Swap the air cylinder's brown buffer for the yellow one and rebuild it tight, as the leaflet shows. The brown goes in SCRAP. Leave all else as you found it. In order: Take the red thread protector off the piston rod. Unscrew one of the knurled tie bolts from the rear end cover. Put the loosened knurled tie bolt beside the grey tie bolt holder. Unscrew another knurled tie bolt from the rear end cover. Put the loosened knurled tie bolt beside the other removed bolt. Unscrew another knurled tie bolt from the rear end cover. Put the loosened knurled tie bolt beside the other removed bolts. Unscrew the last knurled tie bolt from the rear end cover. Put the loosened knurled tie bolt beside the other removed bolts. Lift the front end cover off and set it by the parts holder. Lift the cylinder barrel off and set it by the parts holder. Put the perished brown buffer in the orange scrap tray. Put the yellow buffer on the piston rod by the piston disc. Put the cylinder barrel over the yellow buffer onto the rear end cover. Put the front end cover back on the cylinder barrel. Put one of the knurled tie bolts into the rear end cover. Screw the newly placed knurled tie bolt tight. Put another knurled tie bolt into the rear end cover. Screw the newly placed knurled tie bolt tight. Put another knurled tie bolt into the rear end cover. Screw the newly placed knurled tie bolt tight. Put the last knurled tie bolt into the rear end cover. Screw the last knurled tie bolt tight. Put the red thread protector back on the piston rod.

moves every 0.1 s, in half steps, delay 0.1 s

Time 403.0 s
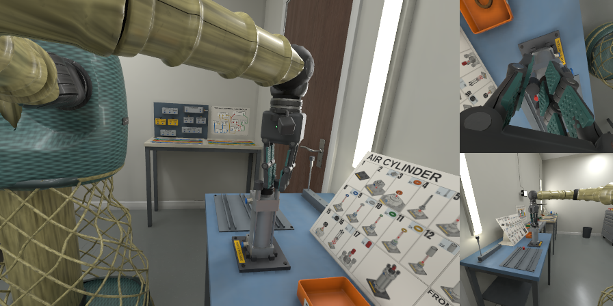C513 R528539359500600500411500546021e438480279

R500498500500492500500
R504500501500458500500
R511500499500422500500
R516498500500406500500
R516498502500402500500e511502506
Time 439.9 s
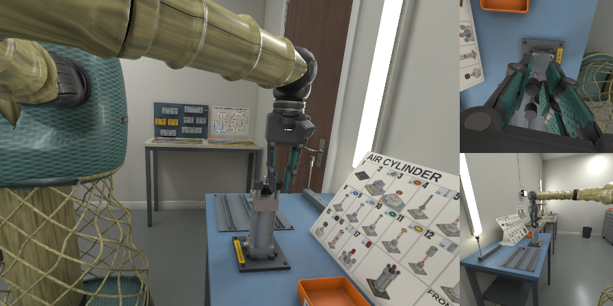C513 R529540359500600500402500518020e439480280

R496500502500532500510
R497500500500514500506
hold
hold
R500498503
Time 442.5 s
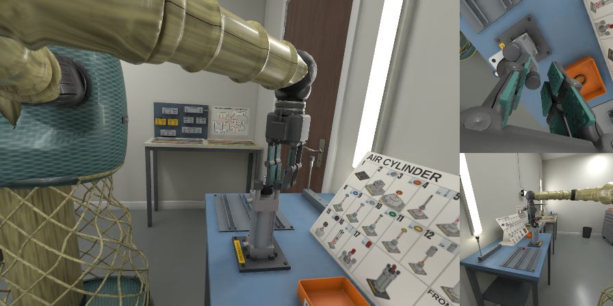C513 R531540364500600500582500442026e444480282

R495502496500470500482
hold
hold
R498500499
R498500499500504500500
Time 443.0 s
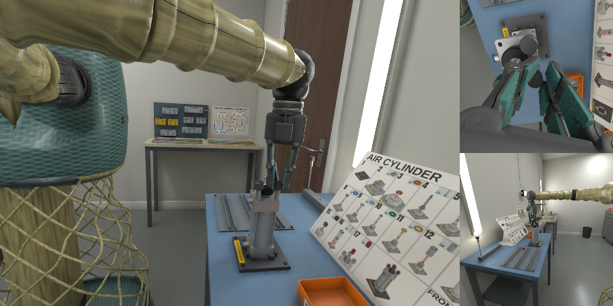C513 R530540363500600500595500469019e443480281

R498500499500532500500
R498500499499566502500
R497500500499582502500e503502502
R499500502500582500500
R500500500500562500500
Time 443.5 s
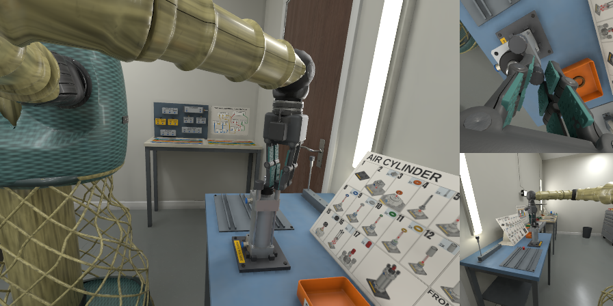C513 R530540363500600500576500435017e443480282

R502500501500536500500
R502500501500516500500
hold
hold
R500500500500504500510
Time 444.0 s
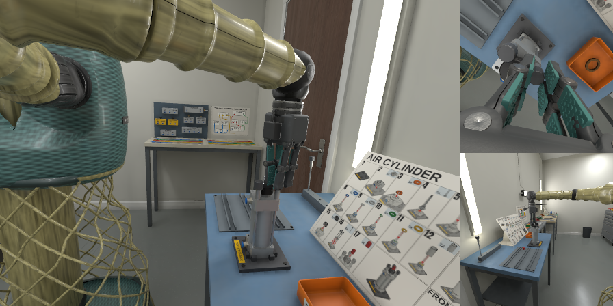C513 R530540363500600500554500416017e443480282

R500500500500504500509
hold
hold
R500490503
R500470503
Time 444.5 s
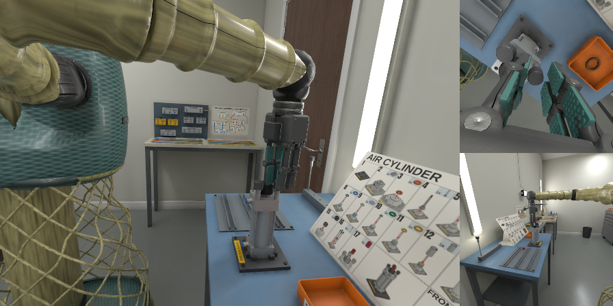C513 R530540363500600500553500415026e442480281

R504454511498496499500
R515444530498490499500
R530450552500482500503e548482533
R545476576500474500500
R552500589500470500500
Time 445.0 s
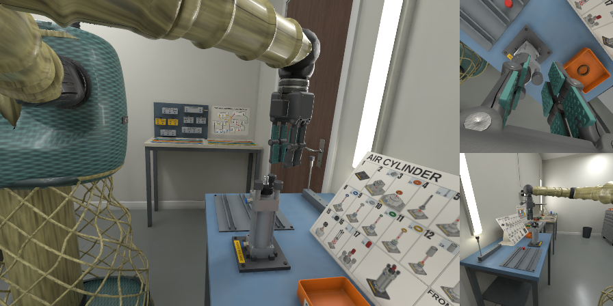C513 R535528371500600500561500421029e448476285

R554504593500470500500
R552502592500470500500
R552502592501468498500e571496569
R552504592501468498503
R554506593500470500500
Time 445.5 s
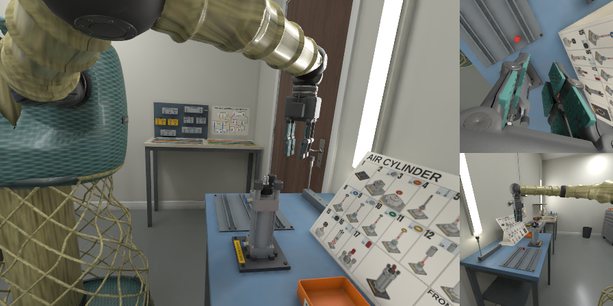C513 R550529396500600500581500442029e469472304

R554504593500470500504
R552502592501468498500
R552502592501468498500
R553504591500470497500e552506586
R555504592500470497503e549510590
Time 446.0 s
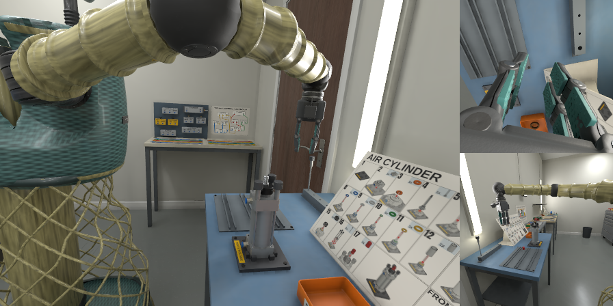C513 R564530421499600500595501468033e486470327

R553504591501468498500
R553502591501468498500
R553504591501470498500
R553504591500470497503
R552504586500470497500
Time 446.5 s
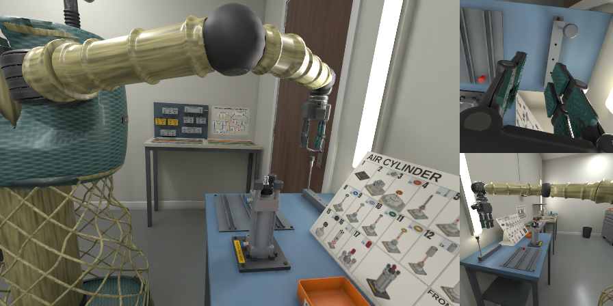C513 R580531446499600500600501497039e499472354

R543512572501474498500
R525528543501486498500
R510532516501494496500
R504520501
R500508497
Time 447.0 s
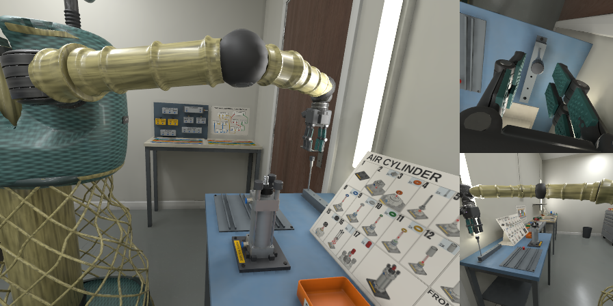C513 R587536459500600500599500513039e504476373

R497506500
R499504502
R500502500
hold
hold
